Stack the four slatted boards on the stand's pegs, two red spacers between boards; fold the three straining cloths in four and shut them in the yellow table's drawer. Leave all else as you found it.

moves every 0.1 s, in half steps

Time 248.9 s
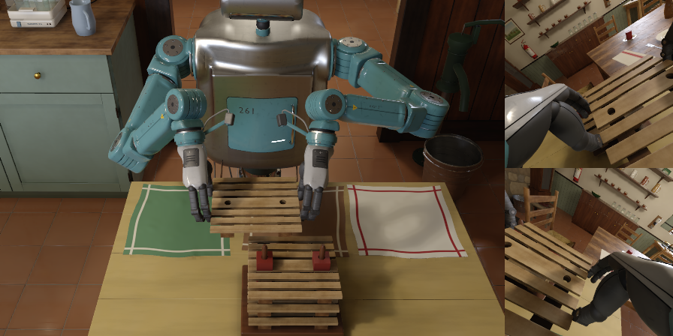C538 R476690459520598499494500400064t511506624i520586625m504583625e423694511 L527691459480598498490500600047t513484624i519419626m504426625e600664512

R526494494 L513492495
R526494494 L516492493
R527494492 L514494493
R528494490 L515494491
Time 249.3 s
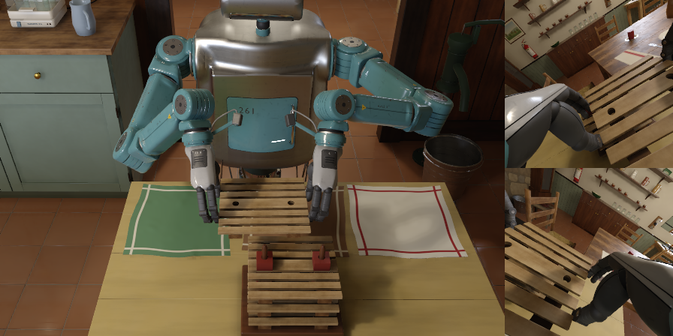C538 R481689457520598499494501400064t511506624i520586625m504583625e426692510 L532690458480598498490500600047t513484624i519419626m504426625e602664513

R528494490 L515494491
R526494489 L515494489
R526496489 L515496489
R527496487 L514496488
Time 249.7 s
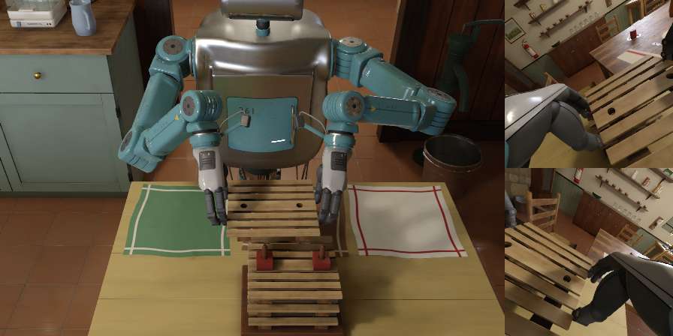C538 R485689454520598499494501400064t511506624i520586625m504583625e430690508 L536689455480598499490500600047t513484624i519419626m504426625e604664515

R525496487 L514494488
R525496487 L512494486
R523496486 L511494485
R523496486 L508496486
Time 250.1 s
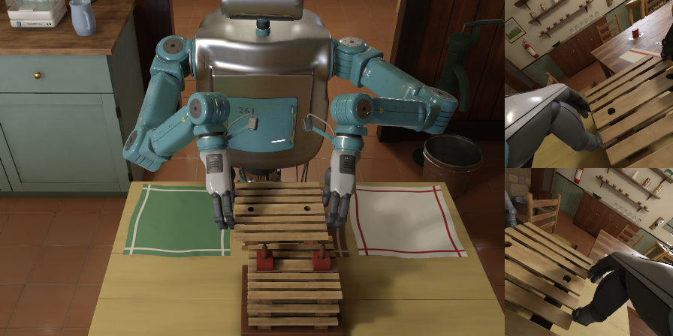C538 R489688451520598499494501400064t511506624i520586625m504583625e434689507 L540688452480598499490499600047t513484624i519419626m504426625e606664515

R523496486 L508496486
R523496486 L506496485
R521498485 L504498484
R519498484 L500498485
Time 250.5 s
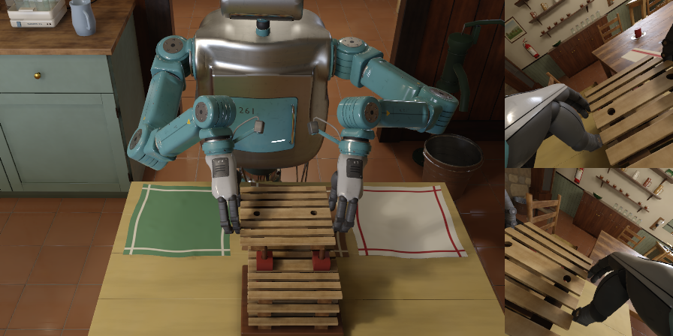C538 R492688448520598499494501400064t511506624i520586625m504583625e437687506 L542688449480598499490500600047t513484624i519419626m504426625e606664516

R519498484499500497500 L498498484499504502500
R519498484 L498498484
R519498484 L496498483
R520498482 L496498483
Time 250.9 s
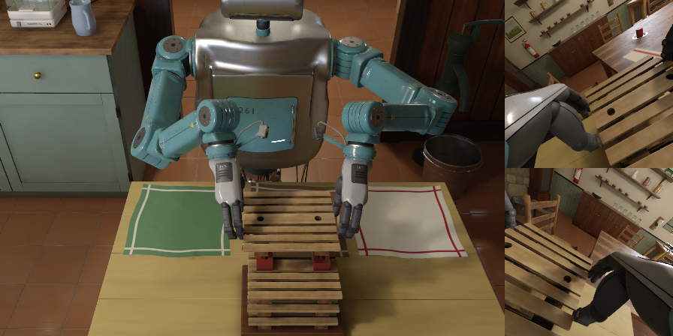C538 R494688444521598499493501400063t510506624i519586625m504583625e439685505 L544688444480598499490499600047t512484624i519419626m504426625e605664515

R518500482 L494498482
R518498482 L495498481
R518498482 L493498480
R517500479 L493498480
